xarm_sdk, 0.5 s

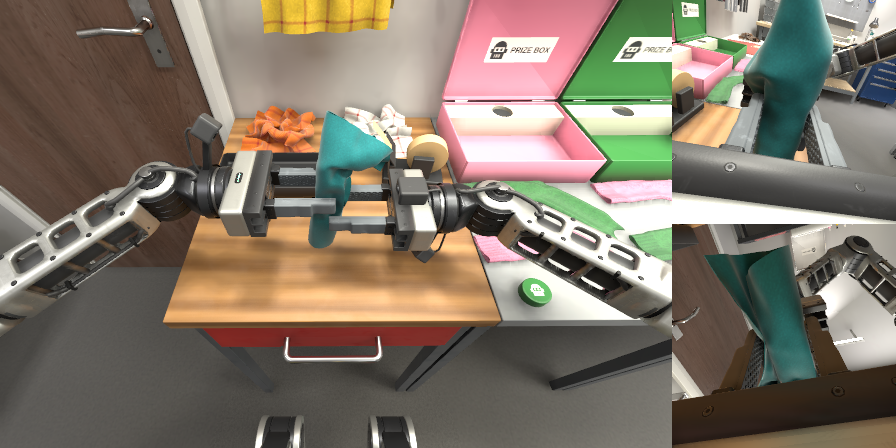R 385 -2 938, 0 100 0, -100 0 0, 42. L 384 13 972, 1 -100 -1, -100 -1 0, 39. Base. Head 0 52. Camera 115 0 1248, 62 0 -79, 0 -100 0
right.set_servo_cartesian([384.7, -2.4, 938.2, 173.6, 89.8, -96.5])
right.set_gripper_position(328)
left.set_servo_cartesian([384.2, 12.7, 971.5, 164.1, -89.6, -73.6])
left.set_gripper_position(300)
base.move(0.0, 0.0, 0.0)
head.move(0.0, 52.0)

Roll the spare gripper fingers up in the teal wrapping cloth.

right.set_servo_cartesian([384.3, -3.2, 938.4, 98.1, 89.8, -171.9])
right.set_gripper_position(177)
left.set_servo_cartesian([384.2, 12.7, 971.8, 164.3, -89.7, -73.8])
left.set_gripper_position(228)
